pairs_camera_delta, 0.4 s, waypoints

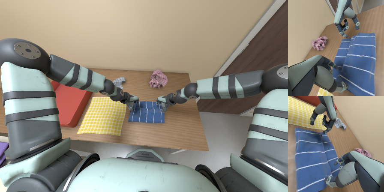R 106 77 636, -6 74 67, -50 -61 62, 25, tips 12 13 105, 13 65 106, 5 36 62, -8 34 55. L -62 72 640, 3 74 67, -58 56 -59, 29, tips 13 -9 105, 13 -65 105, 5 -37 62, -9 -34 55. Base. Head 5 55. Camera 640, 0 -57 -82

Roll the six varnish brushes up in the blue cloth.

R: position x=+6 y=-19 z=+14 rotation rx=+1.2 ry=-10.7 rz=-12.7 grip=-4 thumb thumb_x=+0 thumb_y=+0 thumb_z=+0 index index_x=+0 index_y=-3 index_z=+0 middle middle_x=+0 middle_y=+0 middle_z=+0 ring ring_x=+0 ring_y=+0 ring_z=+0 | L: position x=-8 y=-19 z=+13 rotation rx=+0.9 ry=+10.4 rz=+12.3 grip=-6 thumb thumb_x=+0 thumb_y=-6 thumb_z=+0 index index_x=+0 index_y=+2 index_z=+0 middle middle_x=+0 middle_y=+1 middle_z=+0 ring ring_x=+1 ring_y=+0 ring_z=+0
